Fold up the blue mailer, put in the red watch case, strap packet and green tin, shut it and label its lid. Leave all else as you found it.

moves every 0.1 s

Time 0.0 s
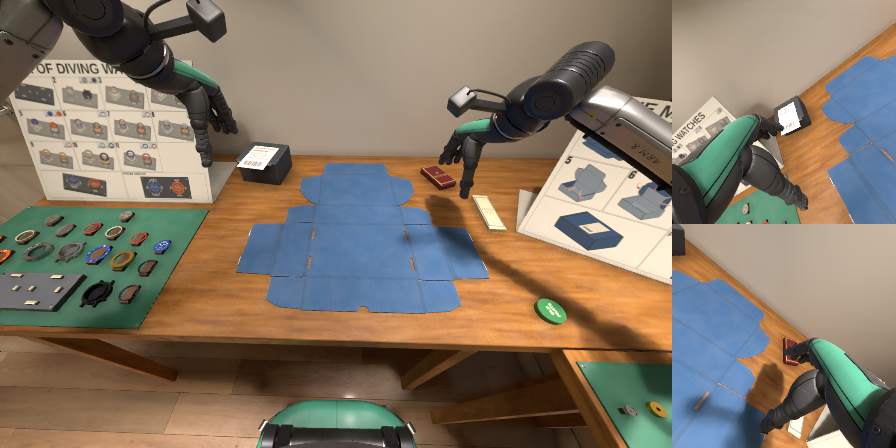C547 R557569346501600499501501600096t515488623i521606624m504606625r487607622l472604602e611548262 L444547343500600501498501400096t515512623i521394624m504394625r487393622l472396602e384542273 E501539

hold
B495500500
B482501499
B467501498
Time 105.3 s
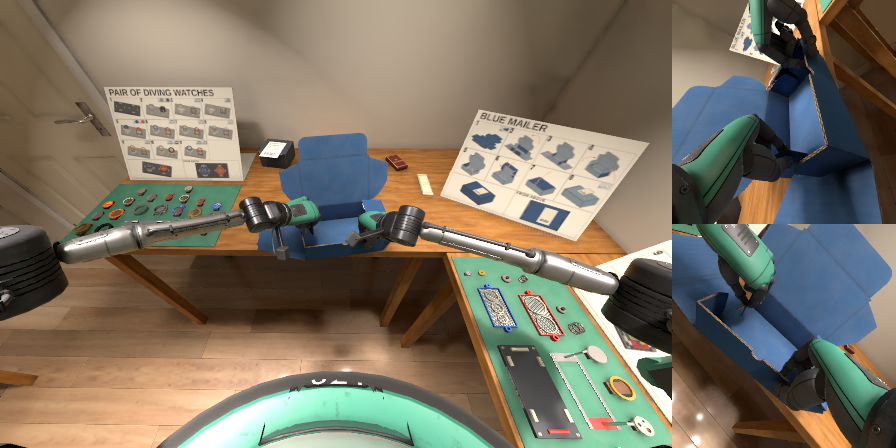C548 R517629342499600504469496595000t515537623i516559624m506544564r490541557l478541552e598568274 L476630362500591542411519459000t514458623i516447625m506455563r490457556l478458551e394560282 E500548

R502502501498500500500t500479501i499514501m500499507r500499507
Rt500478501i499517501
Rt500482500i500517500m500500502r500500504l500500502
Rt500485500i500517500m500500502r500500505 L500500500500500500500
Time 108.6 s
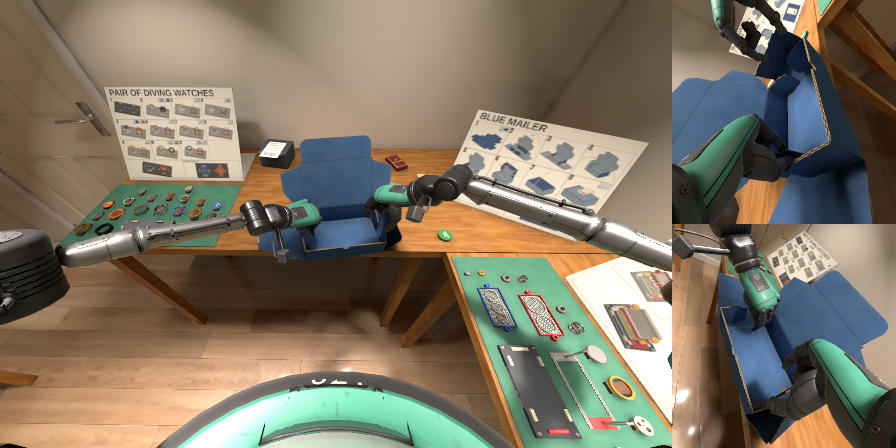C548 R525614350491599505422490562031t515515625i515578625m506543574r491540566l479539560e606556273 L476631361501590543411520460000t514458623i516447625m506455563r490457556l478458551e394561281 E500548

R512498511502481502500t500499500
R512498511502480502500
R511498511503480503500
R511499512503480504500
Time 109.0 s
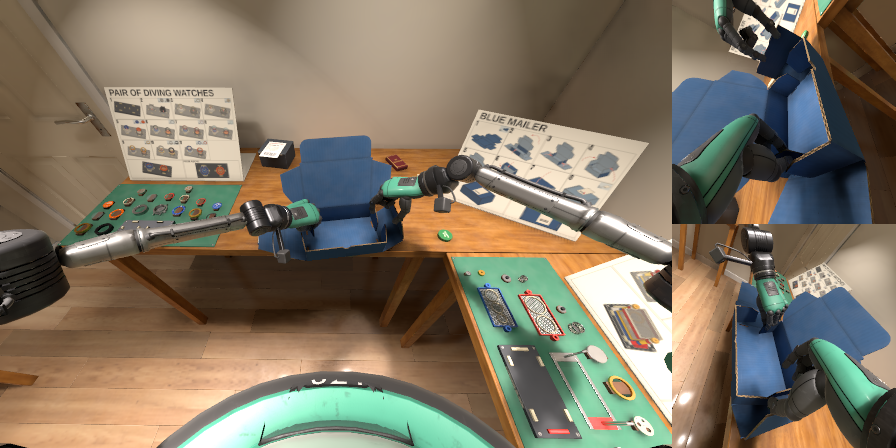C548 R529613353487599505410486541032t515514625i515579625m506543574r490540566l479539560e604557275 L476631361501590543411520460000t514458623i516447625m506455563r490457556l478458551e394561281 E500548

R511502512503481505500
R511507512503483508500
R511512511503485511500
R509516510503488515500
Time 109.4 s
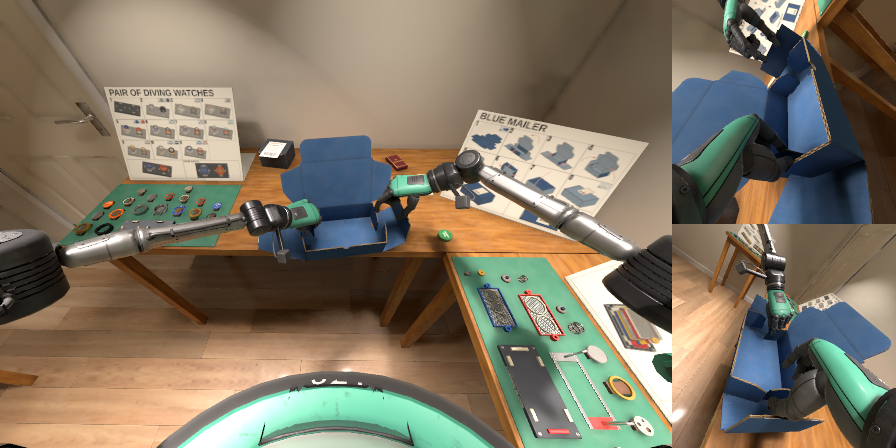C548 R533616358472596504405472516032t515514625i515579625m506543574r490540566l479539560e598563278 L476631361501590543411520460000t514458623i516447625m506455563r490457556l478458551e394561281 E500548

R507518509503491516500
R505513506502495511500
R502506503
hold
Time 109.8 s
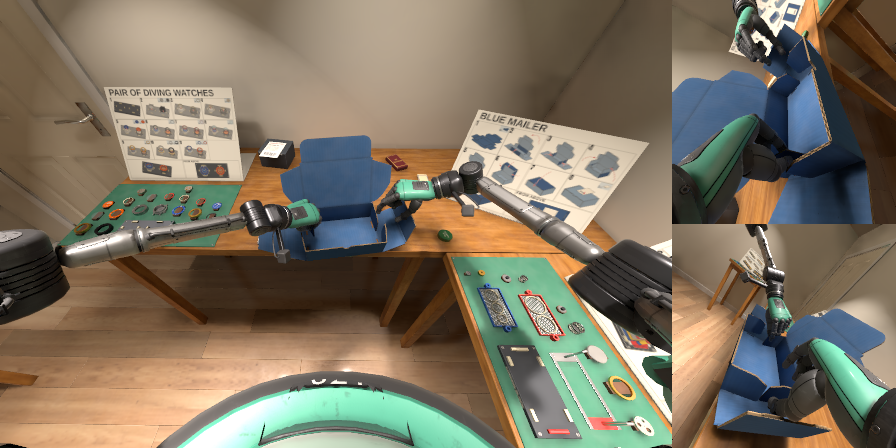C548 R534620360459591504409459509032t515514625i515579625m506543574r490540566l479539560e592568280 L476631361501590543411520460000t514458623i516447625m506455563r490457556l478458551e394561281 E500548

hold
hold
R505479499500502500500e514489495
R513461497500504500500e525482489 Lt505478490
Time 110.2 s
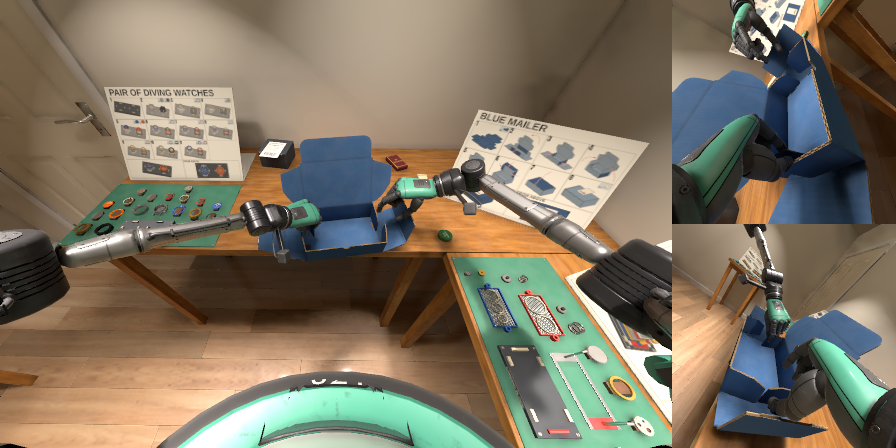C548 R535615359460591505409459510032t515514625i515579625m506543574r490540566l479539560e593567280 L476631361501590543411520460000t514458623i516447625m506455563r490457556l478458551e394561281 E500548

R534468495500508500500e531483480
R552494493500510500500e528492474
R561515493500511501500e523499473
R554525494500510501500t500503500i500498500e515503478
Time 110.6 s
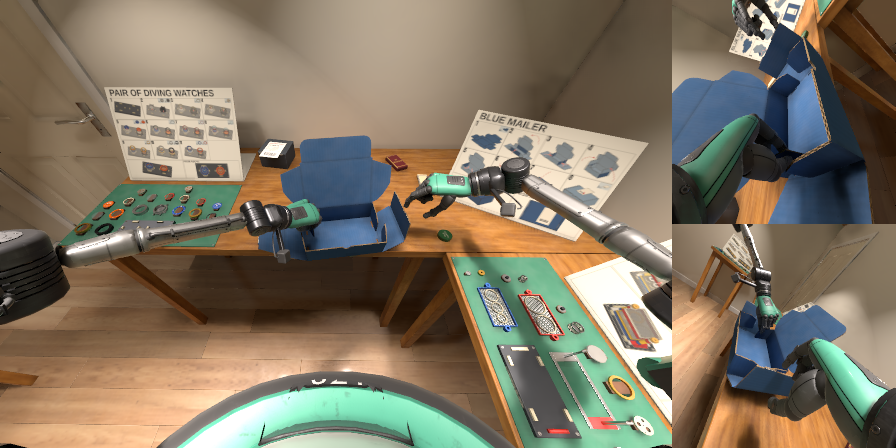C548 R555613357460591511412459522032t515514625i515579625m506543574r490540566l479539560e605562271 L476631361501590543411520460000t515458623i516447625m506455563r490457556l478458551e394561281 E500548

R530535496500507501500t500504500i500497500l500500499
R504538498500503501500t500510499i500491499m500500498r500500498l500500498
R480523500500499501500t500504500i500496500m499500500r499500500l501500500
R470502501500497500500t500506499i500495499m499500500
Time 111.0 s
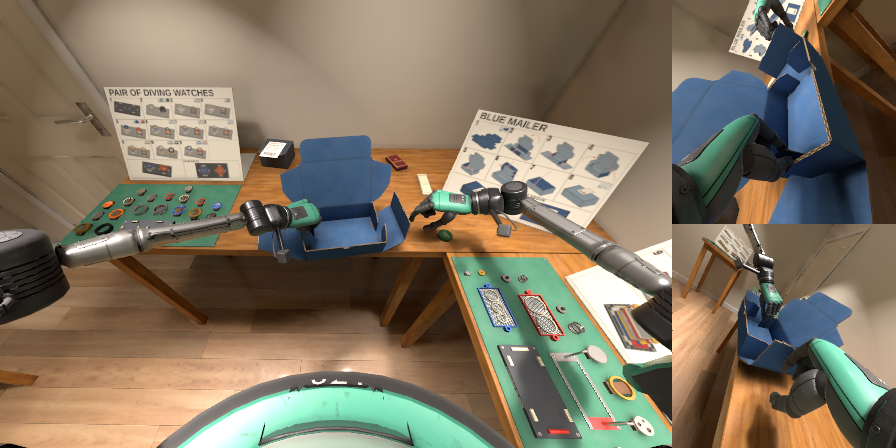C548 R555624356459590512413457525021t515522624i515573625m506543574r490540566l479539559e604567268 L476631361501590543411520460000t515458623i516447625m506455563r490457556l478458551e394561281 E500548

R464490502500495500500t501513497i501487498m500500498r500500498l500501498
R464490503500494500500t500498500i500501500m500500501r501500500l500500501
R463494504500493500500i499505501r500500501l500500501e487500516
R465498506500492499500e483500520
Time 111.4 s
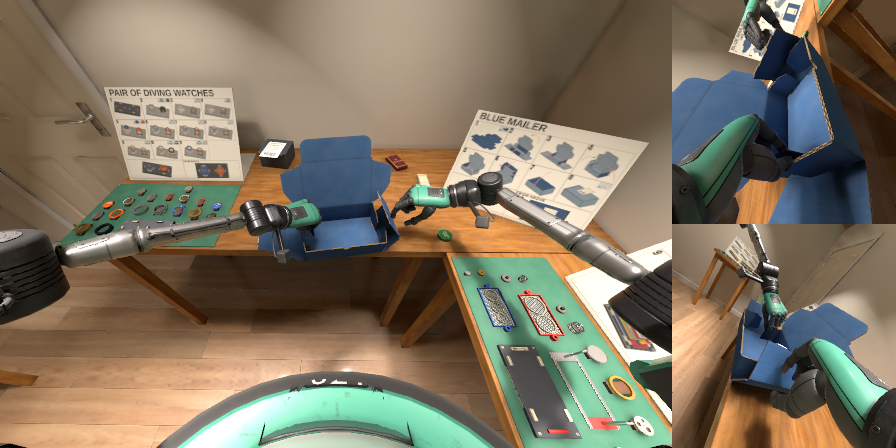C548 R541621357459591508411458517020t515522624i515571625m506543574r490540566l479539560e600567273 L476631361501590543411520460000t515458623i516447625m506455563r490457556l478458551e394561281 E500548

R468503506499491499500i499504501e479501521
R471506506499491498500i499503501
R475507505500491497500
R479507505500491496500
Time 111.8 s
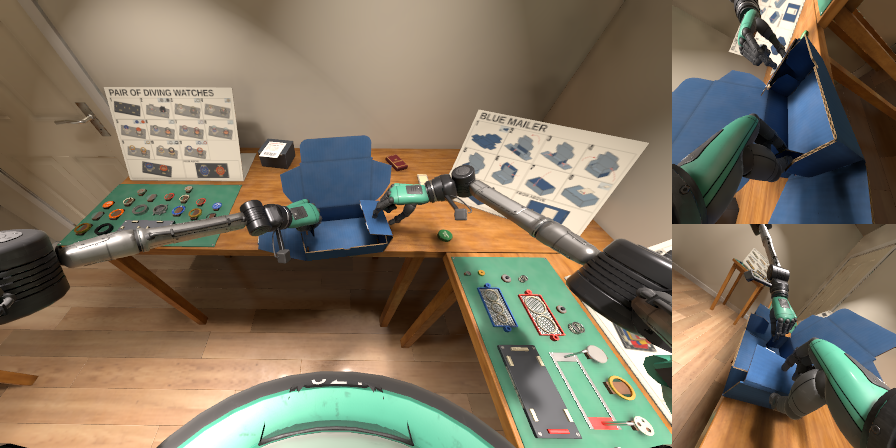C548 R531622359460592503409460508024t515520624i515575626m506543575r490540566l479539560e591568281 L476631361501590543411520460000t515458623i516447625m506455563r490457556l478458551e394561281 E500548

R487506503
R495503502500498498500
hold
Rt500501500i500499499
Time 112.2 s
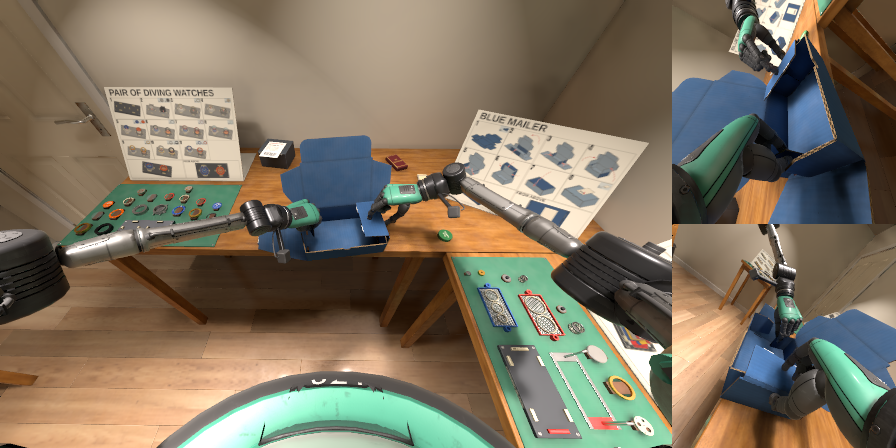C548 R528624359463593501407463503025t515520624i515576626m506543575r490540566l479539560e587568284 L476631361501590543411520460000t515458623i516447625m506455563r490457556l478458551e394561281 E500548

Ri500498499
hold
Rt500503500i501496500m500500499
R500501501t500508499i501492499m500500497r500500498l500500498 Lt506478491
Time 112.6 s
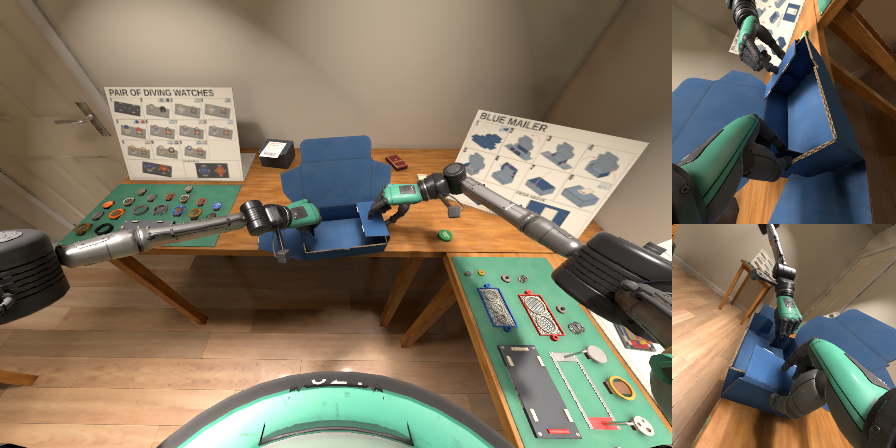C548 R528624359463593501407463503023t515520624i515574625m506543574r490540566l479539560e587568284 L476631361501590543411520460000t515458623i516447625m506455563r490457556l478458551e394561281 E500548

Rt500511498i501488498r500500497l501500497
Rt501508499i501492499m501500497r500500497
Ri500496500m501500497r500500497l501501497
Rt500502500i500499500m500500497r500500497
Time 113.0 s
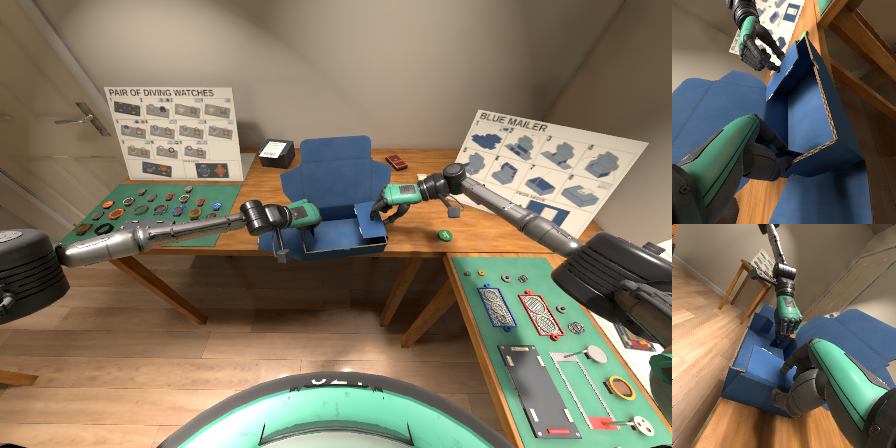C548 R528624359463593501407463503014t516526624i516567625m507543570r490540562l479540556e587568284 L476631361501590543411520460000t515458624i516447625m506455563r490457556l478458551e394561281 E500548

Rm500500497l500500498
Rt500501500r500501499l500500499
R500501502t500499500i500501500m500501501r500501500 L499503500
R500501502500500498500t500496501i500505501m500500504r500500502l500500502 L499501501
Rt499493501i499508501m500500506l501498503 L499498502
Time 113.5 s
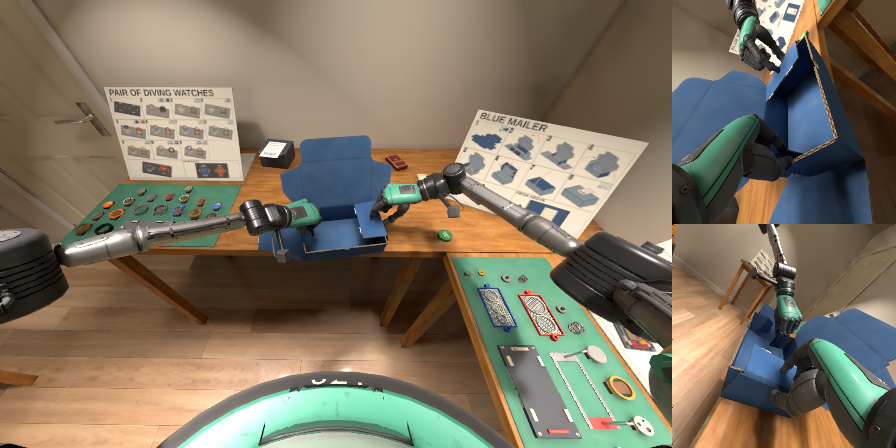C548 R528624359463593501407463503016t515525624i516569625m507543569r490541561l479540555e587568284 L476631361501591542411520460000t515458624i517447625m506455563r490457556l478458551e394561281 E500548

R501501501500500497500m500500505r500500502l501498503 L500496503
R500502501500499494500t500496500i499505500r500500502l500499502
R498502501500498490500r500500502
R496503501500498488500i500502500r500500502l500501501 L500500500
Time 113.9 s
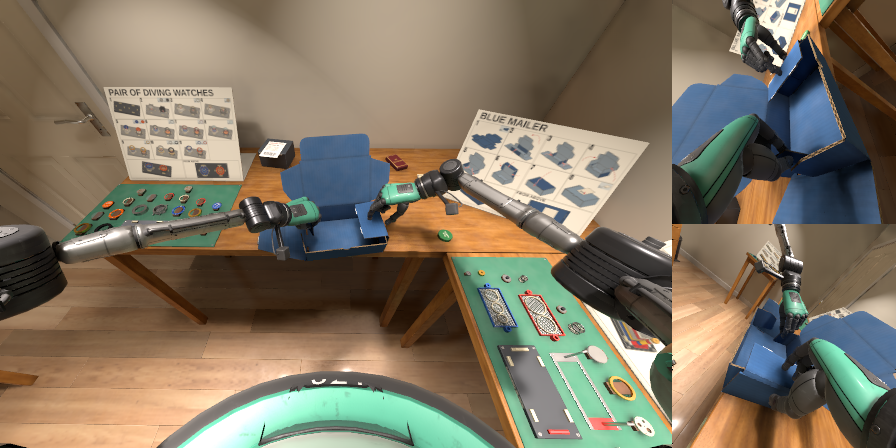C548 R528624360471596501404471502026t515519625i515576625m507543574r490540564l479538558e587566285 L476630362501591542411519460000t515459624i517447624m506455563r490457556l478458551e394560282 E500548

R496504501500498487500r500500502 L500500500500500500500
R497505501500498488500l500501501
R498506501500497489500i500498500
R499507501500497489500i500497500 Lt506476489
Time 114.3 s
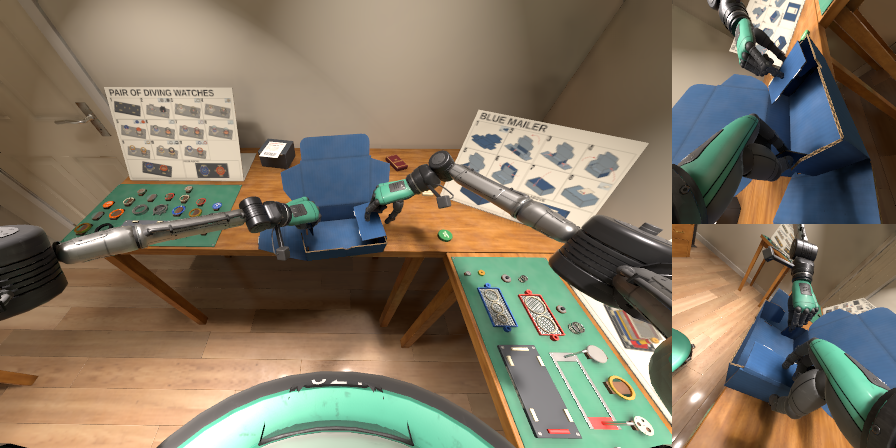C548 R528625360486599501401486498027t515519625i515578625m507543574r490540566l478539560e585563288 L476629362500591542411519460000t515459624i517447624m506455563r490457556l478458551e394560282 E500548

R499509501499498489500
R500510501499499491500i500497501
hold
R503511500500500497500i499497501
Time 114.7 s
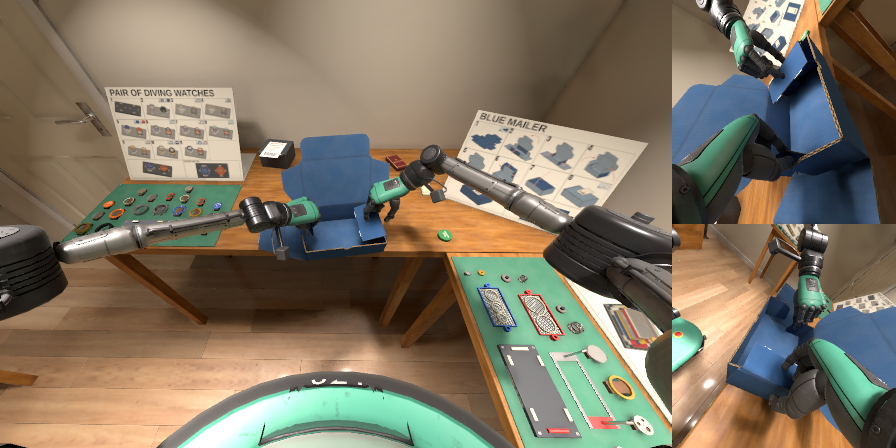C548 R527624361495600500400495496026t515518625i515576625m507543574r490540566l478539560e584561291 L476629362500591542411519460000t515459624i517447624m506455563r490457556l478458551e394560282 E500548

hold
hold
R504511499499506496500t500499500i500499500
R504510497499513494500t500498500i499500500e515496493
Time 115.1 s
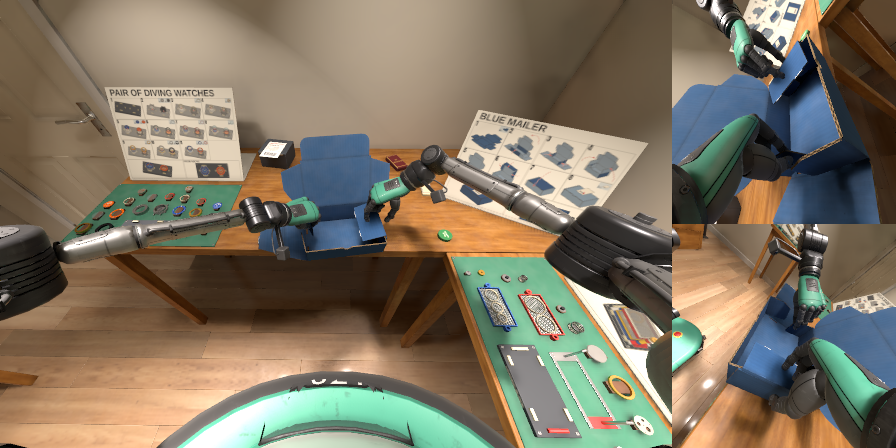C548 R527624361495600500400495498026t515518625i515576626m507543574r490540566l478539560e585561290 L476629362500591542411519460000t515459624i517447624m506455563r490457556l478458551e394560282 E500548

R505510496499516493500t500495500i500504500
R505509495499517493500t500498500i499501500
R505509495499517493500t500494500i499506500
R504508495498517493500t500497500i499502500
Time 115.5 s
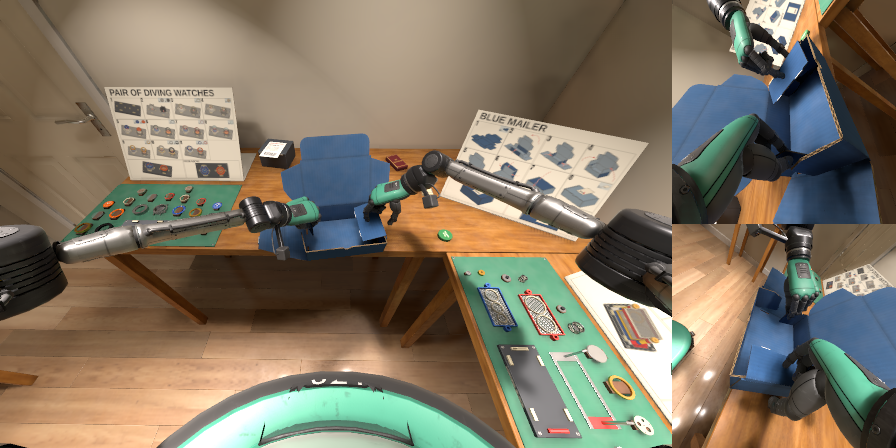C548 R528624359501600500402501520033t515514625i515581625m507543574r490540566l478539560e592559286 L476629362500591542411519460000t515459624i517447624m506455563r490457556l478458551e394560282 E500548

R504508495498516494500t500493500i499506500
R503508495497516494500t500497500i499503500
R503507495497517494500t500494500i499507500
R503507495496517494500t500497500i500504500
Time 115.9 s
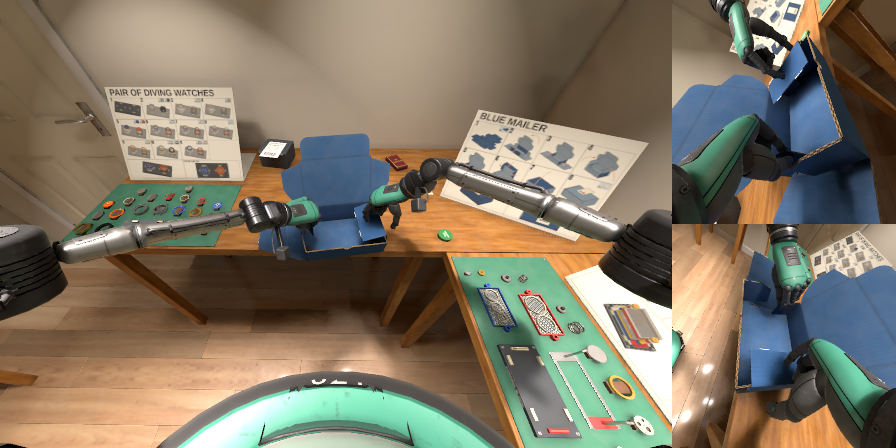C548 R529624356507600497409507541042t515508625i515587625m507543574r490540566l478539560e596556284 L476629362500591542411519460000t515459624i517447624m506455563r490457556l478458551e394560282 E500548

R503507494497517496500t500494500i500508500
R503507493497517497500t500497500i500506500
R502507493498517498500t500494500i499509500
R502507493498517498500e504496498
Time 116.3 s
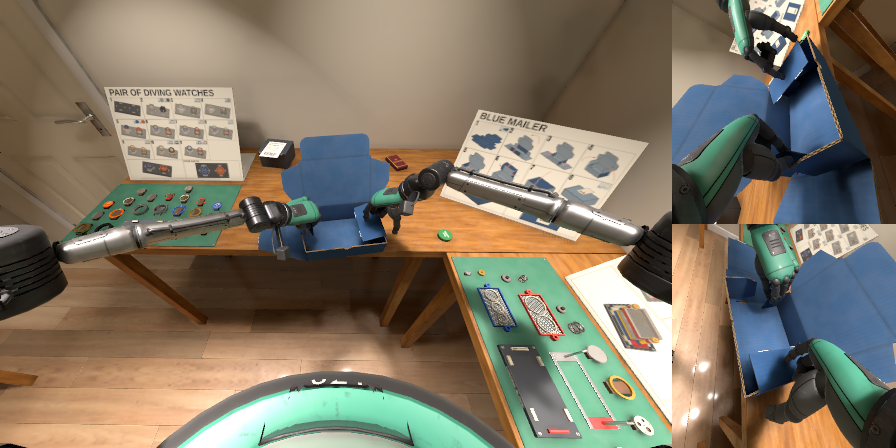C548 R529624354508600495419510558050t515504625i515593625m507543574r490540566l478539560e599555282 L476629362500591542411519460000t515459624i517447624m506455563r490457556l478458551e394560282 E500548

R501507493498517498500t500494500i499508499
R500506493498517498500t500495500i499506499
R499505493497516499500t500495500i499505499
R499505493497516499500t500496500i499504499
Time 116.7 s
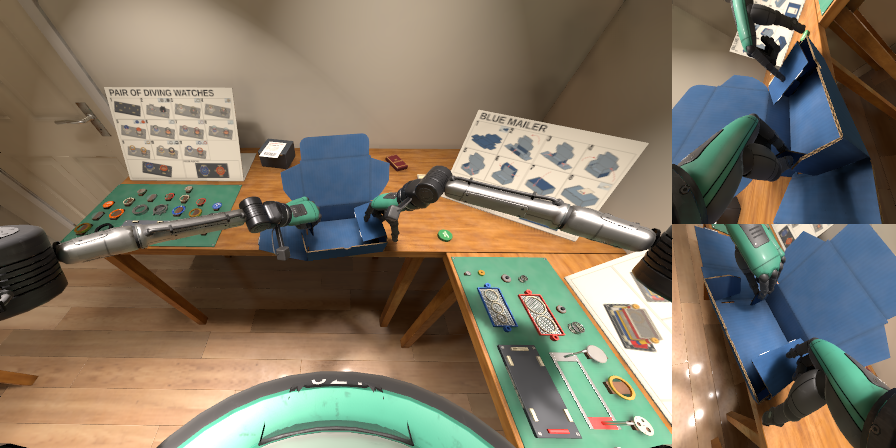C548 R528624350507599492436510576063t515495625i515604624m507543574r490540566l478539560e601554280 L476629362500591542411519460000t515459624i517447624m506455563r490457556l478458551e394560282 E500548

R498504494498517499500t500496499i499503498
R498504494499517499500t500496499i499503498
R498505494501514500500
R499507494503511501500
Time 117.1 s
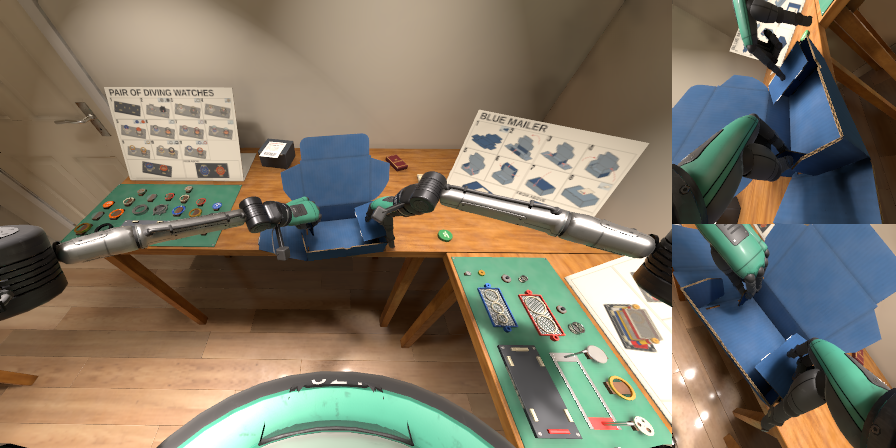C548 R527624348505600492452510587069t515491624i515605624m507543574r490540566l478539560e601555279 L476629362500591542411519460000t515459624i517447624m506455563r490457556l478458551e394560282 E500548

R499507495504510502500i500502499
R499508495505510503500i500501500
R499509496508509504500i500499500
R499510496511508504500
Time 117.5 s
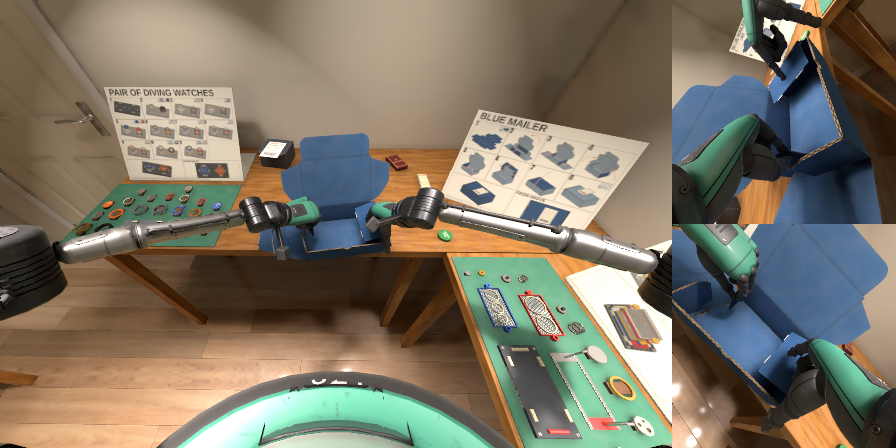C548 R525626347499600502465498593071t515490624i515607623m507543574r490540566l478539560e603559275 L476629362500591542411519460000t515459624i517447624m506455563r490457556l478458551e394560282 E500548

R500509497511505504500i500497501
R501508497509502503500i500496501
R501506499505501502500i500495502e503502495
R501504499i499495502
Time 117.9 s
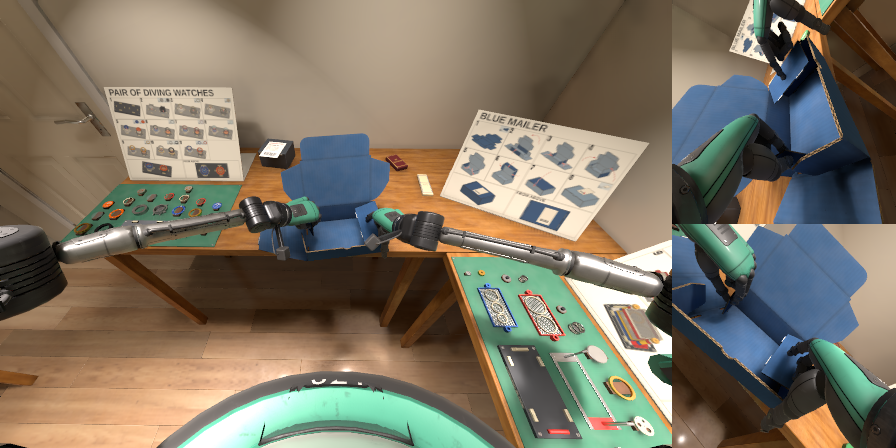C548 R525628346495599515469484594070t515490624i515607623m507543574r490540566l478539560e604562271 L476629362500591542411519460000t515459624i517447624m506455563r490457556l478458551e394560282 E500548

Ri499494502
Ri500494501
Ri500494501
R502503500498500499500i500494502 L501503500
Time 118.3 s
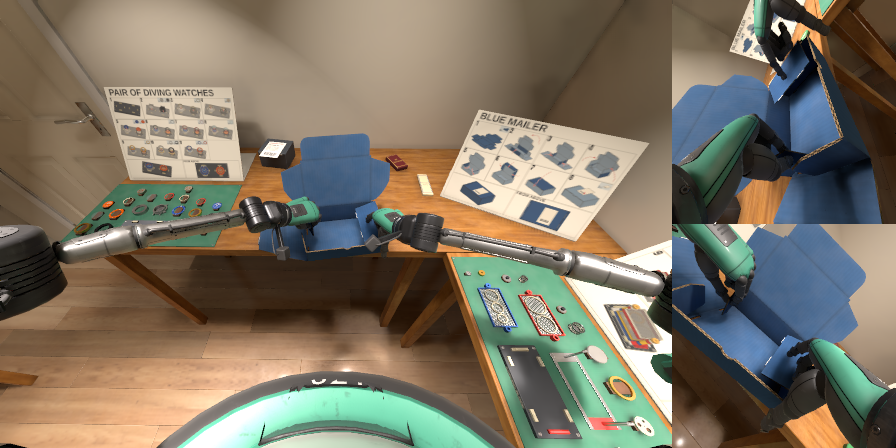C548 R525628346495599516469483594070t515490624i515606623m507543574r490540566l478539560e604562271 L476629362500591542411519460000t515458624i517447624m506455563r490457556l478458551e394560282 E500548

R502503501496500499500t501502500i500495502 L502508498
R503503502495500498500t501504501i500494502 L502509498
R502503503494500498500t500503501 L500507499
R501504504494500498500t500502501i499494502
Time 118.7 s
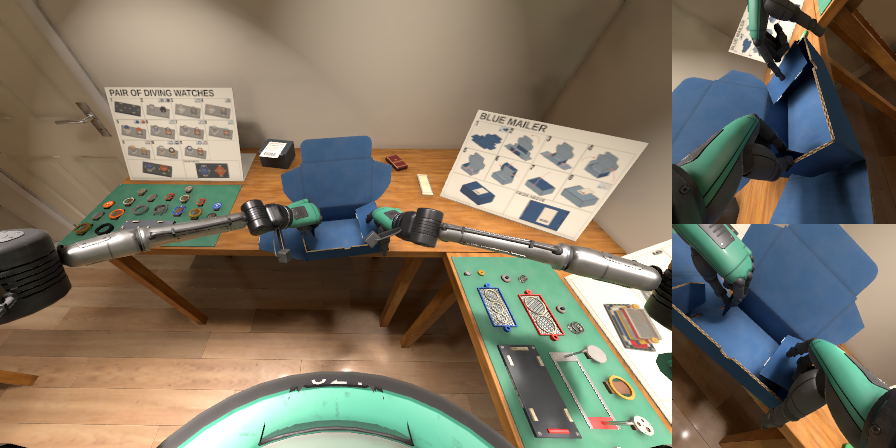C548 R525628347496599511468488594066t515493624i516604624m507543574r490540566l478539560e604561273 L477631361500590543411519460000t515458624i517447625m506455563r490457556l478458551e395561282 E500548

R501504504495501498500t500507501i499489503m500500499r500500499l501500499
R501505504496501498500t500515502i500482503m500500497r500500497l501500498
R501504504t500524502i500472503l501500497
R501504503t500520501m500500497r500500497
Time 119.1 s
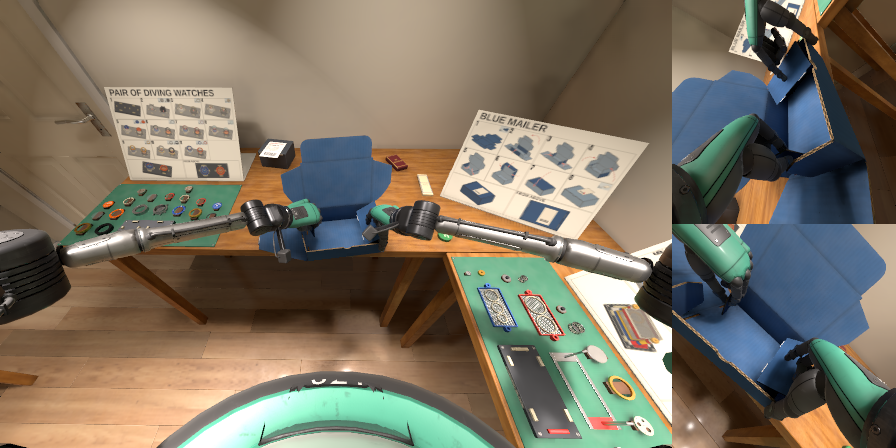C548 R525628348497600508468491594052t515503626i516597626m507544572r490540564l479539558e602560275 L477631361501590543411520460000t515458624i517447625m506455563r490457556l478458551e394561282 E500548

R502504503t501526499i501468500m500500497r500500497l500500498
R502504504m500500497r500500497l500500498
R502504505t502517498i501482497m500500497r500500497l500500498
R499501503t503534489i503471489m500500497r500500497l501501498
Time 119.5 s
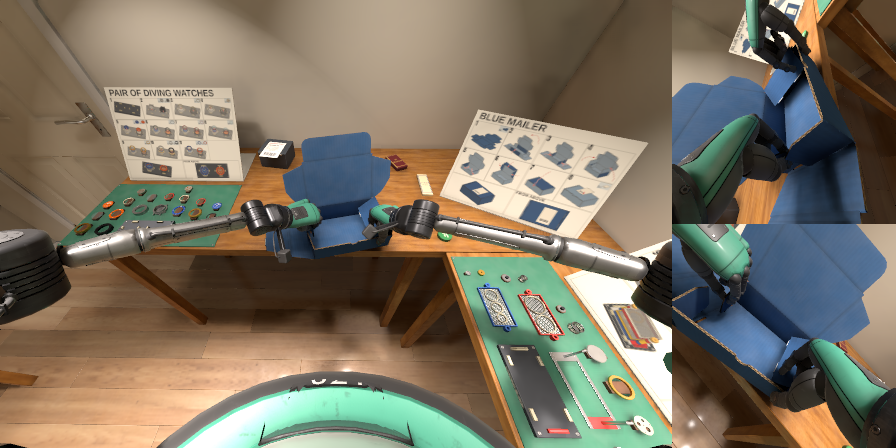C548 R525629349498600507468493595015t514525626i517565627m507544568r490540560l479539555e601560276 L476631361501590543411520460000t514458624i517447624m506455563r490457556l478458551e394561282 E500548

R499500502t502524493i501480493m500500497l501501498
Rt501509497i499495498m500500497r500501497l500501498
Rt501497501i498505502
Ri499505502m500501500r499502500
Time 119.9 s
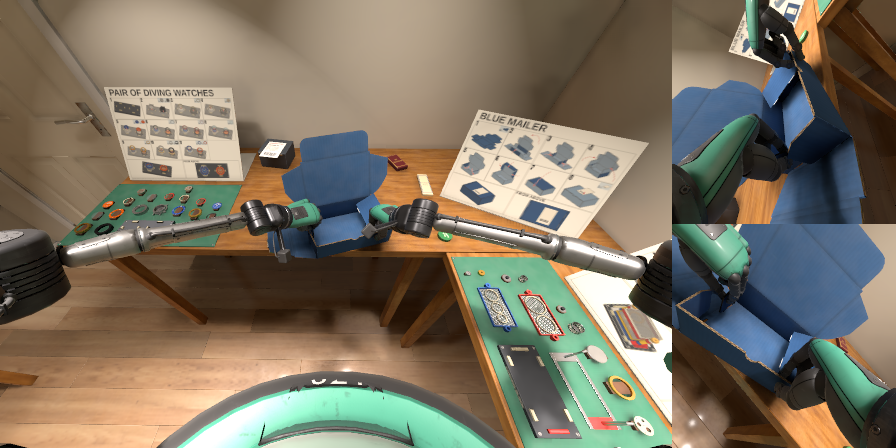C548 R525629349498600507469493595000t514537623i517553623m507544564r490541557l479541552e601560276 L476631361501590543411520460000t514458624i517447624m506455563r490457556l478458551e394561281 E500548

Rt501500500i499503501m500500502r499501502l500500501
Rt499484502i498516503m500500503l500500502
Rt500470501i499533502m500500503r500500502l500499502
Rt500488501i499520502m499500508r500499507l501498506 Li507530482
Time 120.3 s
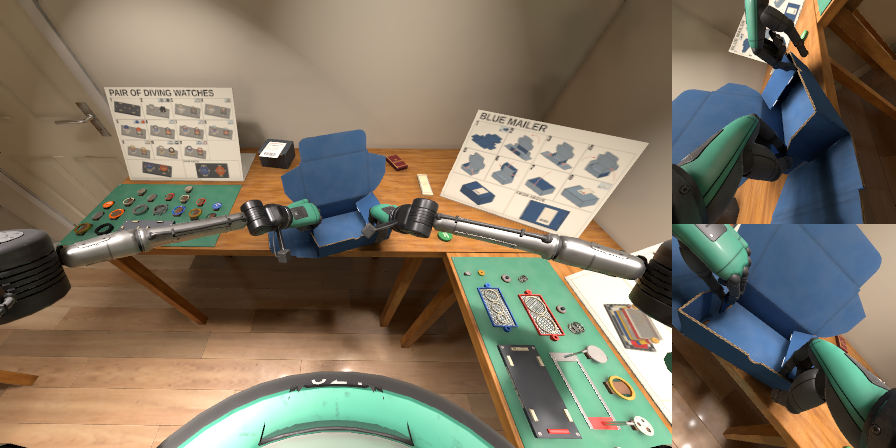C548 R525629349498600507469493595020t515522625i515569626m507544567r490542559l478540554e601560276 L476631361501590543411520460000t514458624i517447624m506455563r490457556l478458551e394561282 E500548

Rt500504499i499501500
Rt500505499i499495499m500500505
Rt500495499i500503499
Rt500486500i500513499
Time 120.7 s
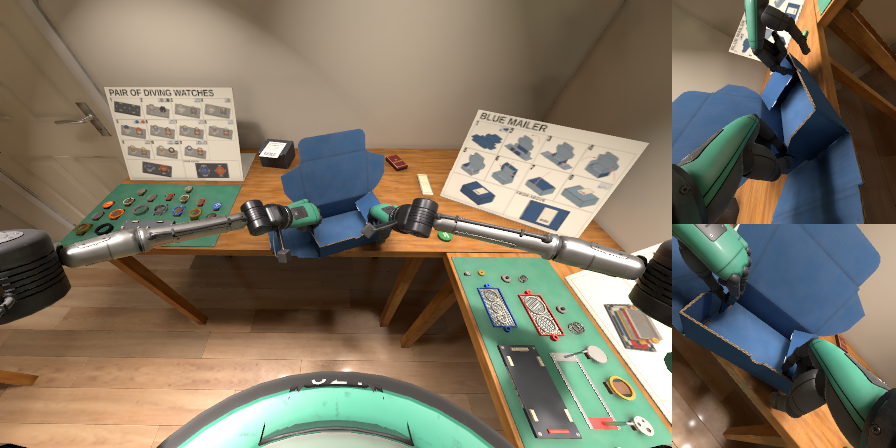C548 R525629349498600507469493595024t515520624i515575625m506544574r490541566l479539559e601560276 L476631361501590543411520460000t514458624i517447624m506455563r490457556l478458551e394561281 E500548

Rt500483500i500520499
Ri500518499
Rt500494500i500512499
hold
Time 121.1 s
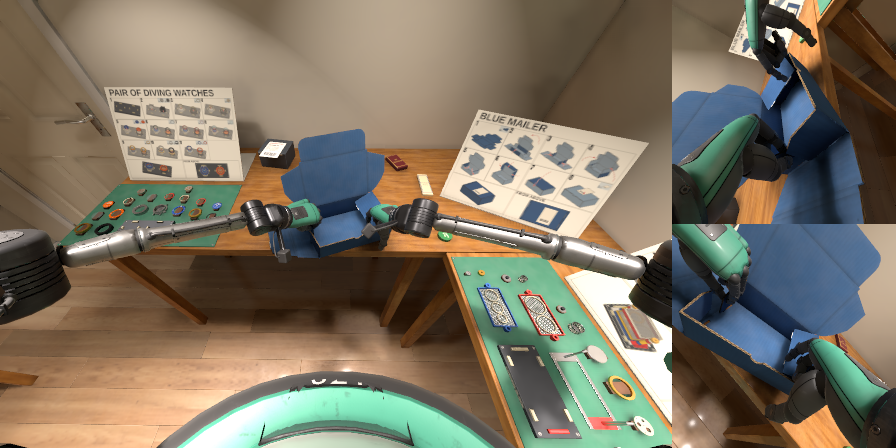C548 R525629349498600507469493595052t515504625i515597624m506544574r490541566l479539559e601560276 L476631361501590543411520460000t514458624i517447624m506455563r490457556l478458551e394561281 E500548

Ri500501500
R500500501499499500500i500498500
R502497504497497498500i500496501
R503496505496496496500i500495501
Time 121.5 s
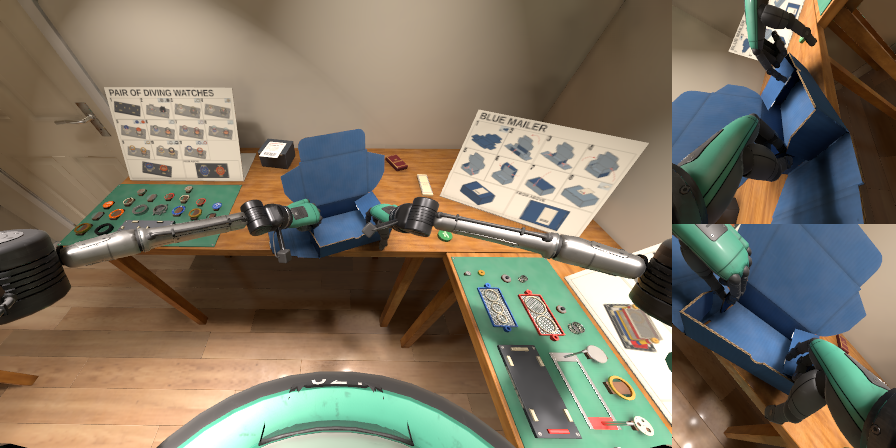C548 R525629350499600505467495594052t515503625i515597624m506544574r490541566l479539559e601560277 L476631361501590543411520460000t514458624i517447624m506455563r490457556l478458551e394561281 E500548

R503497504i500495501
Ri500496501
Ri500496500
Ri500496500 L500500501500500500500
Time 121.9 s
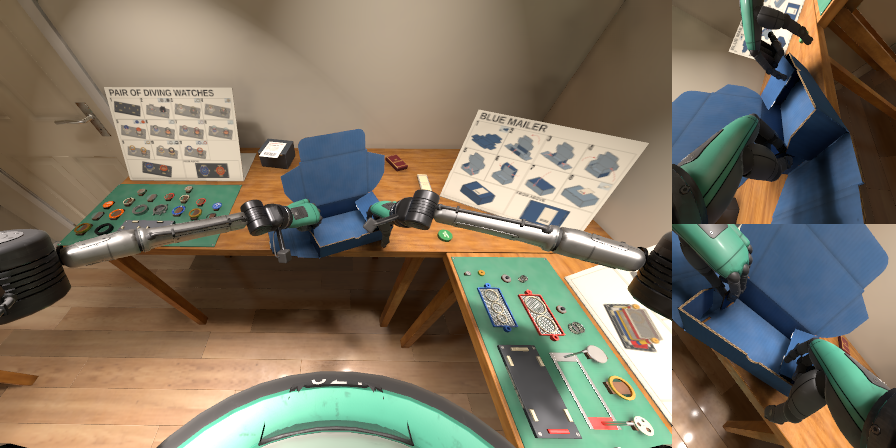C548 R526628350501600503465498594050t515503625i515592625m506544574r490541566l479539559e601559278 L476631361501590543411520460000t514458624i517447624m506455563r490457556l478458551e394561281 E500548

hold
Ri500498500
Ri500498500
L500501500
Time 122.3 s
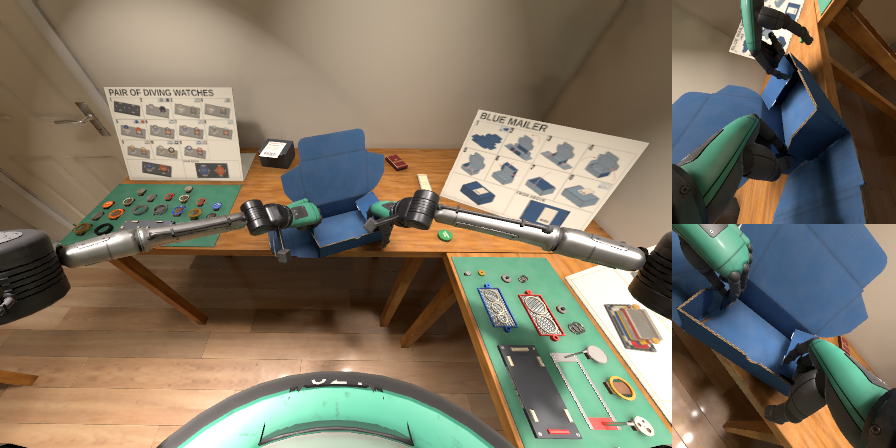C548 R526628350501600503465498594048t515503625i515590625m506544574r490541566l479539559e601558277 L476631361500590543411520460000t515458624i517447624m506455563r490457556l478458551e394561281 E500548

L500502500
R500500502499499499500 L500504500499500500500
R501499504498498498500 L500505499
R503496506496495496500 L499505500
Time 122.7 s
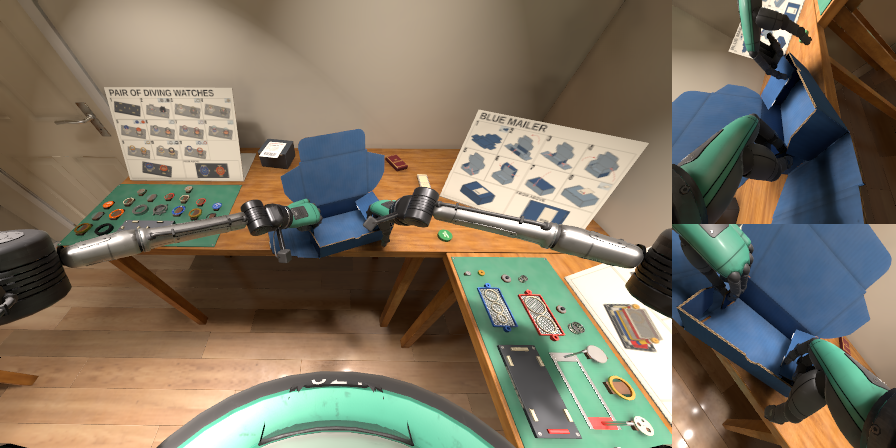C548 R526628351503600501463500593048t515503625i515588625m506544574r490541566l479539559e600558278 L476631361500590543411520459000t514458624i517447625m506455563r490457556l478458551e394561281 E500548

R506494508494493494500i500501501
R507494510494491493500 Lt508476489
R507494511494491493500
R506494511494490493500
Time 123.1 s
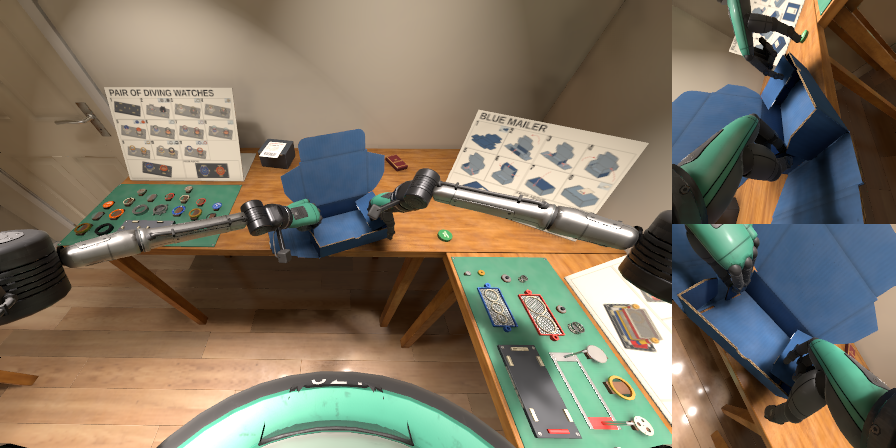C548 R529625355513599494452511587048t515503625i516589626m506544574r490541566l479539559e598555282 L476631361501590543411520460000t515458624i517447625m506455563r490457556l478458551e394561281 E500548

R505494510494491493500
R503497506i499501499
hold
R501500500500500500500
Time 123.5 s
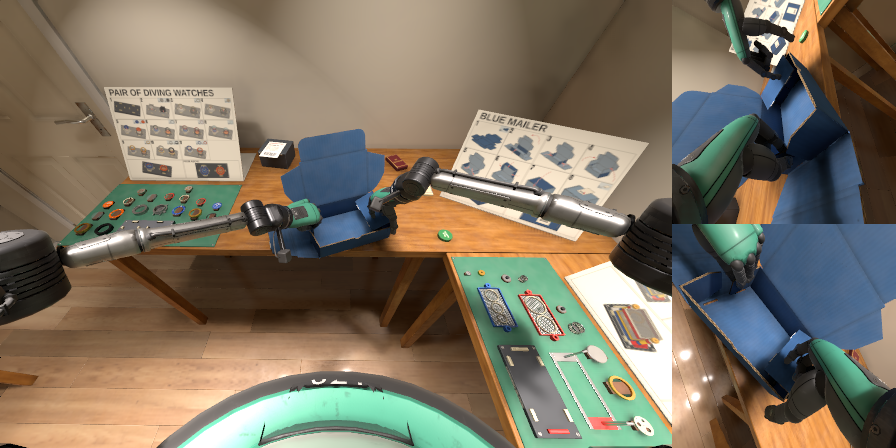C548 R530624356518598491447517583049t515503625i515590625m506544574r490541566l479539559e596553285 L476631361501590543411520460000t515458624i517447625m506455563r490457556l478458551e394561281 E500548

hold
hold
R502501504500493499500
R503501506500485497500
